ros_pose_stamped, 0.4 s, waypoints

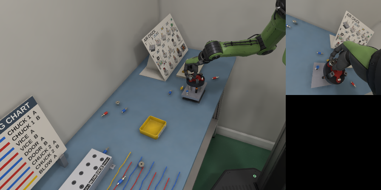R 371 -366 152, 2 2 -100, 56 -83 0, 3, tips 3 34 125, 27 59 125, 7 45 74, -10 41 67. Base. Camera 613 637 898, 2 -76 -65, -100 3 -7
pose: {position: {x: 0.3712, y: -0.3660, z: 0.1517}, orientation: {x: -0.956, y: -0.294, z: -0.013, w: 0.004}}
gripper: {position: 0.0028}
thumb: {thumb_x: 0.0027, thumb_y: 0.0340, thumb_z: 0.1246}
index: {index_x: 0.0268, index_y: 0.0590, index_z: 0.1248}
middle: {middle_x: 0.0065, middle_y: 0.0447, middle_z: 0.0744}
ring: {ring_x: -0.0103, ring_y: 0.0412, ring_z: 0.0671}
base: {forward: 0.0000, left: 0.0000, turn_left: 0.000}

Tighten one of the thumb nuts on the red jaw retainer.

pose: {position: {x: 0.3717, y: -0.3657, z: 0.1519}, orientation: {x: -0.956, y: -0.294, z: -0.014, w: 0.003}}
gripper: {position: 0.0000}
thumb: {thumb_x: 0.0172, thumb_y: 0.0399, thumb_z: 0.1217}
index: {index_x: 0.0173, index_y: 0.0549, index_z: 0.1221}
middle: {middle_x: 0.0065, middle_y: 0.0450, middle_z: 0.0736}
ring: {ring_x: -0.0103, ring_y: 0.0412, ring_z: 0.0667}
